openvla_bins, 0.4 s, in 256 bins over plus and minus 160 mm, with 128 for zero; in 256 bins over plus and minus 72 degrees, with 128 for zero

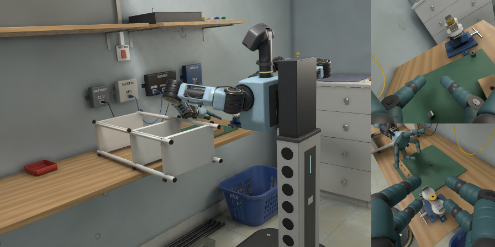R 393 -250 2151, -83 55 -7, -16 -13 98, 29, tips 18 -22 131, 19 23 131, -19 22 131, -19 -23 131. L 139 -73 2046, 64 -3 76, 61 62 -49, 112, tips 19 92 115, 19 -92 115, -19 -18 132, -19 18 131. Base. Camera 1346, -8 -97 -23

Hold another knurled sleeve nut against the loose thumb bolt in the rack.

128 128 128 128 128 128 66 128 128 128 128 128 128 128 128 128 128 128 128 146 120 109 150 150 160 255 128 128 128 128 128 128 128 128 128 128 128 128 128 128 128
